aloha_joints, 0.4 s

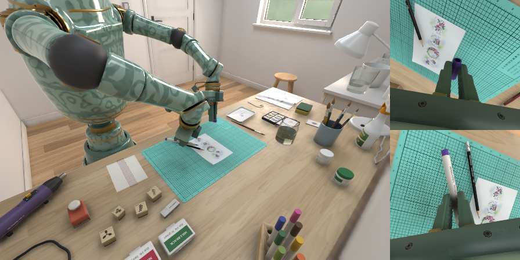R joints 98 41 -122 89 135 -65 63, 459 -201 75, -23 31 -92, 25 93 26, 10. L joints 84 9 -98 63 109 -61 34, 566 -41 88, 8 -41 -91, 57 77 -30, 12. Torso joints 311. Camera 557 -736 515, -8 81 -58, 99 11 1
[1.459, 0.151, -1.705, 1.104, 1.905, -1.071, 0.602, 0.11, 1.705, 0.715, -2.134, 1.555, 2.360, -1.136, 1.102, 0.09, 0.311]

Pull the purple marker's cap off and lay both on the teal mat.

[1.476, 0.066, -1.852, 1.005, 1.798, -1.163, 0.723, 0.00, 1.586, 0.579, -2.087, 1.298, 2.419, -1.426, 1.234, 0.00, 0.310]
